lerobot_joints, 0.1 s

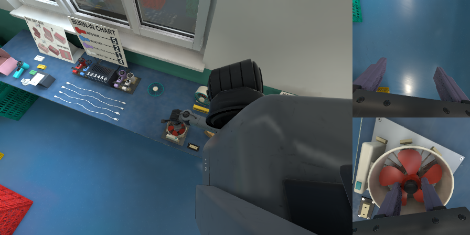R joints -30 -9 26 99 -16 -68 151, 182 -347 73, -1 0 -100, 30 -95 -1, 40. L joints -6 55 -22 107 -63 -41 -108, 327 359 198, 13 -2 -99, -44 -90 -4, 94. Torso joints 648. Base. Head -86 69. Camera 164 -56 1016, 3 -36 -93, -100 -7 0
{"right_j1.pos": -30.1, "right_j2.pos": -8.6, "right_j3.pos": 25.8, "right_j4.pos": 98.8, "right_j5.pos": -15.6, "right_j6.pos": -68.1, "right_j7.pos": 150.6, "right_grip.pos": 43, "left_j1.pos": -5.9, "left_j2.pos": 55.2, "left_j3.pos": -22.0, "left_j4.pos": 106.6, "left_j5.pos": -62.8, "left_j6.pos": -41.4, "left_j7.pos": -107.6, "left_grip.pos": 100, "t1.pos": 648.5, "forward.pos": 0.0, "left.pos": 0.0, "turn_left.pos": 0.0, "pan.pos": -85.9, "tilt.pos": 68.7}

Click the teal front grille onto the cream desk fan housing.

{"right_j1.pos": -30.5, "right_j2.pos": -8.1, "right_j3.pos": 25.3, "right_j4.pos": 99.0, "right_j5.pos": -15.9, "right_j6.pos": -67.6, "right_j7.pos": 151.9, "right_grip.pos": 43, "left_j1.pos": -5.9, "left_j2.pos": 55.3, "left_j3.pos": -22.0, "left_j4.pos": 106.7, "left_j5.pos": -62.8, "left_j6.pos": -41.4, "left_j7.pos": -107.6, "left_grip.pos": 100, "t1.pos": 648.2, "forward.pos": -0.1, "left.pos": 0.1, "turn_left.pos": 0.0, "pan.pos": -85.9, "tilt.pos": 68.7}
